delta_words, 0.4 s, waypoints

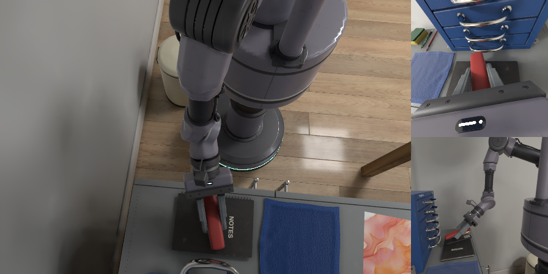R 28 809 59, 13 63 -76, -99 0 -17, 35. Camera 879, 1 94 34, 100 -1 0

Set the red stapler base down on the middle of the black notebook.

R down 10 cw 1 close 35
